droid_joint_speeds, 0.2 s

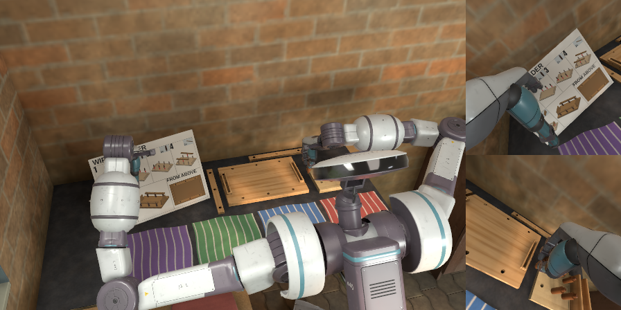R joints 132 48 -89 131 60 -87 83, 647 -90 124, 0 0 -100, 100 1 0, 4, tips 22 47 153, 31 69 153, 6 72 155. L joints 41 75 32 109 78 -93 10, 594 613 247, 0 0 -100, -100 0 0, 119, tips 21 14 152, 30 -130 154, 6 -130 154. Torso joints 286. Base. Camera -582 509 1261, 76 -17 -63, -22 -97 -1

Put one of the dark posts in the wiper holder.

[0.02, -0.32, -0.02, -0.22, 0.00, -0.04, 0.09, 1.00, 0.000, 0.000, 0.000, 0.000, 0.000, 0.000, 0.000, 0.000, 0.000, 0.00, 0.01, -0.01, 0.00, 0.00, 0.01, 0.00, 0.00, 0.000, 0.000, 0.000, 0.000, 0.000, 0.000, 0.000, 0.000, 0.000, -0.001, 0.000, 0.000, 0.00]
